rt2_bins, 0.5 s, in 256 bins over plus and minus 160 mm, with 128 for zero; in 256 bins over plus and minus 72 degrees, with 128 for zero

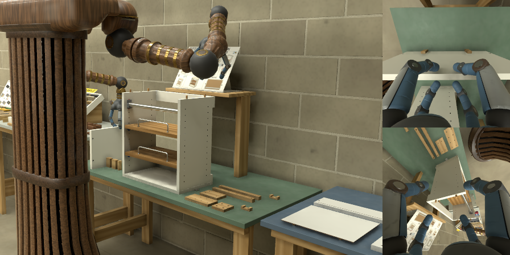R 482 -434 648, 26 35 -90, -25 92 29, 120, tips 0 -70 179, 70 0 179, 0 70 179, -69 0 179. L 748 430 253, 0 0 -100, 79 61 0, 54, tips 0 37 178, 37 0 179, 0 -37 178, -37 0 178. Base. Camera -1279 -1633 726, 79 58 -16, 59 -80 2

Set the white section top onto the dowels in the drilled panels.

0 128 128 128 128 128 128 99 128 128 128 128 128 128 128 128 128 128 128 128 128 128 77 127 128 128 185 128 128 128 128 128 128 128 128 128 128 128 128 128 128 128
